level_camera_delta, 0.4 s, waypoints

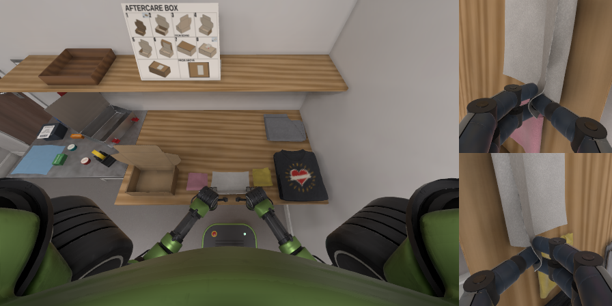R 116 895 253, 0 77 63, 0 -63 77, 0, tips 0 -5 145, 12 5 147, -12 2 146. L -93 895 252, 1 78 63, 0 63 -78, 0, tips 0 5 146, 12 -6 148, -12 -3 147. Base. Head 0 60. Camera 975, 0 87 50, 100 0 0

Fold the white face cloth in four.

R501496549478501499500t500524485i500478489m500482490 L499496548478500501500t500475485i500522488m500521488 B500500500 E499500
